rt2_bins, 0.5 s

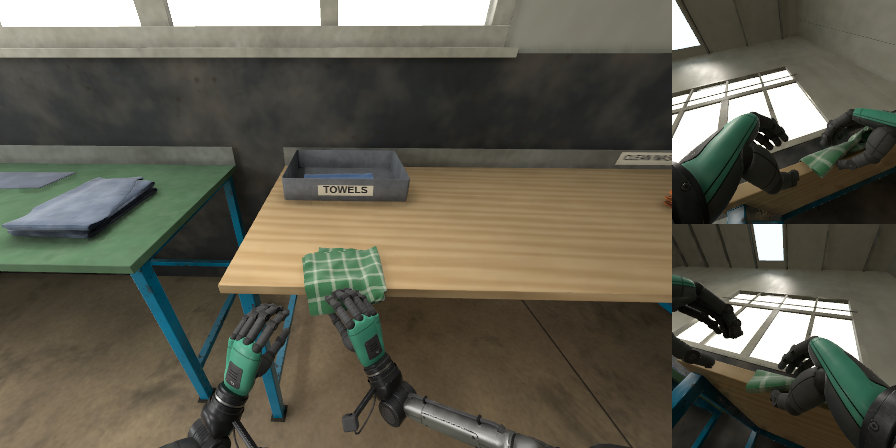R 577 9 -17, 80 60 0, -1 1 100, 34, tips 15 21 124, 21 70 126, 4 71 125, -13 72 122, -28 75 109. L 529 109 -13, 86 -52 0, 0 0 -100, 47, tips 15 -16 124, 21 -78 125, 4 -78 126, -12 -78 122, -28 -80 109. Base. Head 0 20. Camera 187 0 444, 85 0 -53, 0 -100 0

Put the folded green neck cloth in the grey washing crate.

0 125 128 135 128 128 128 210 128 132 128 128 120 128 128 122 128 128 122 128 129 121 128 128 128 128 128 128 128 130 128 128 128 128 128 128 128 128 128 128 128 128 128 128 128 128 128 128 128 128
